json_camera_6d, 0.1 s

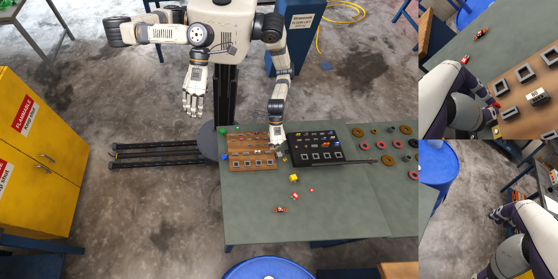R -26 -132 819, 4 50 86, -22 85 -48, 96, tips 15 -12 123, 21 106 124, 4 106 125, -13 107 122, -28 104 102. L 319 37 1185, 5 54 84, -9 -84 54, 0, tips 15 -39 124, 16 -54 126, 7 -45 63, -10 -42 57, -21 -41 51. Base. Camera 2019, -4 -50 -86
{"right": {"position": [-0.026, -0.132, 0.819], "rotation": [0.975, 0.168, -0.143, -0.217, 0.848, -0.484], "gripper": 0.096, "thumb": [0.015, -0.012, 0.123], "index": [0.021, 0.106, 0.124], "middle": [0.004, 0.106, 0.125], "ring": [-0.013, 0.107, 0.122], "little": [-0.028, 0.104, 0.102]}, "left": {"position": [0.319, 0.037, 1.185], "rotation": [-0.995, 0.100, -0.011, -0.090, -0.835, 0.543], "gripper": 0.000, "thumb": [0.015, -0.039, 0.124], "index": [0.016, -0.054, 0.126], "middle": [0.007, -0.045, 0.063], "ring": [-0.010, -0.042, 0.057], "little": [-0.021, -0.041, 0.051]}, "base": [0.000, 0.000, 0.000]}

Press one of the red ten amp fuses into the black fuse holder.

{"right": {"position": [-0.025, -0.132, 0.819], "rotation": [0.975, 0.168, -0.143, -0.217, 0.848, -0.484], "gripper": 0.096, "thumb": [0.015, -0.012, 0.123], "index": [0.021, 0.106, 0.124], "middle": [0.004, 0.106, 0.125], "ring": [-0.013, 0.107, 0.122], "little": [-0.028, 0.104, 0.102]}, "left": {"position": [0.341, 0.016, 1.163], "rotation": [-0.995, 0.097, -0.008, -0.087, -0.836, 0.541], "gripper": 0.000, "thumb": [0.016, -0.051, 0.120], "index": [0.018, -0.042, 0.121], "middle": [0.007, -0.045, 0.062], "ring": [-0.011, -0.042, 0.057], "little": [-0.021, -0.042, 0.051]}, "base": [0.000, 0.000, 0.000]}
